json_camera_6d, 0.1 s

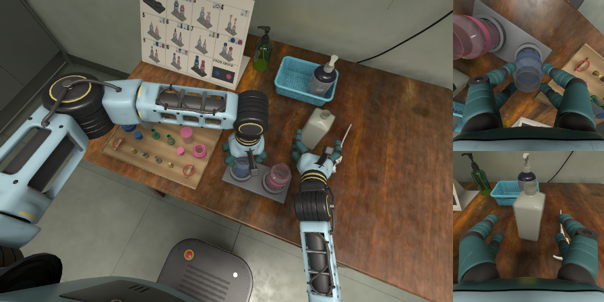R 259 -23 649, 30 -66 68, 95 30 -13, 94, tips 19 -55 132, 19 55 132, -19 55 132, -19 -55 132. L 48 18 625, 0 40 92, -99 14 -6, 38, tips 18 28 131, 19 -27 131, -19 -27 131, -19 27 131. Base. Camera 711, 1 -41 -91
{"right": {"position": [0.259, -0.023, 0.649], "rotation": [0.115, -0.687, -0.717, 0.946, 0.297, -0.132], "gripper": 0.094, "thumb": [0.019, -0.055, 0.132], "index": [0.019, 0.055, 0.132], "middle": [-0.019, 0.055, 0.132], "ring": [-0.019, -0.055, 0.132]}, "left": {"position": [0.048, 0.018, 0.625], "rotation": [0.149, 0.907, -0.394, -0.989, 0.137, -0.058], "gripper": 0.038, "thumb": [0.018, 0.028, 0.131], "index": [0.019, -0.027, 0.131], "middle": [-0.019, -0.027, 0.131], "ring": [-0.019, 0.027, 0.131]}, "base": [0.000, 0.000, 0.000]}

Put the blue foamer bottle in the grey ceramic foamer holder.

{"right": {"position": [0.258, -0.023, 0.650], "rotation": [0.116, -0.687, -0.718, 0.946, 0.297, -0.131], "gripper": 0.099, "thumb": [0.019, -0.058, 0.131], "index": [0.019, 0.058, 0.130], "middle": [-0.019, 0.058, 0.130], "ring": [-0.019, -0.058, 0.130]}, "left": {"position": [0.048, 0.018, 0.625], "rotation": [0.149, 0.907, -0.394, -0.989, 0.137, -0.059], "gripper": 0.038, "thumb": [0.018, 0.027, 0.131], "index": [0.019, -0.027, 0.131], "middle": [-0.019, -0.027, 0.131], "ring": [-0.019, 0.027, 0.131]}, "base": [0.000, 0.000, 0.000]}
